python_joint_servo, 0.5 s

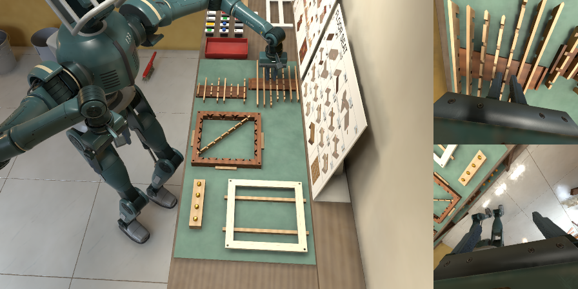R joints 127 66 -96 113 -65 109 -129, 360 -298 1188, 0 0 -100, 0 -100 0, 110. L joints 76 71 -88 80 -93 78 -52, 459 493 909, 1 0 -100, -87 -49 -1, 18. Torso joints 430. Base. Camera 972 -673 2057, -35 51 -79, 84 55 -2
right.servo_j([2.211, 1.148, -1.678, 1.971, -1.130, 1.901, -2.257])
right.gripper.move(0.110)
left.servo_j([1.327, 1.248, -1.530, 1.397, -1.619, 1.363, -0.904])
left.gripper.move(0.018)
torso.move(0.430)
base.move(0.000, 0.000, 0.000)

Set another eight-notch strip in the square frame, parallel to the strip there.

left.servo_j([1.290, 1.230, -1.542, 1.383, -1.632, 1.318, -0.896])
